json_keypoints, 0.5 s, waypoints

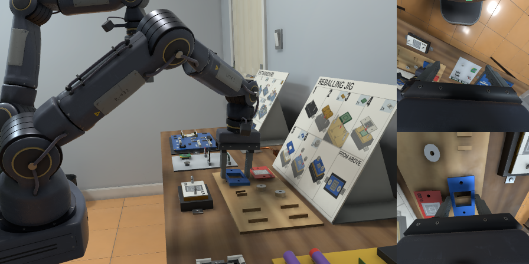R 562 -163 26, -8 9 -99, -94 33 10, 56. L 396 48 294, 0 0 -100, 0 100 0, 110. Camera -1 -1025 349, 46 87 -19, 88 -48 -6
{"right": {"points": [570.7, -174.0, 145.6, 597.1, -175.1, 22.5, 526.0, -150.5, 30.3]}, "left": {"points": [396.4, 47.6, 413.9, 396.2, 112.7, 294.0, 396.2, -17.3, 293.8]}}

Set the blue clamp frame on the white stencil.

{"right": {"points": [567.4, -174.1, 169.5, 590.2, -174.9, 47.2, 528.9, -153.1, 53.2]}, "left": {"points": [396.3, 47.6, 413.9, 396.2, 112.7, 293.9, 396.2, -17.3, 293.8]}}
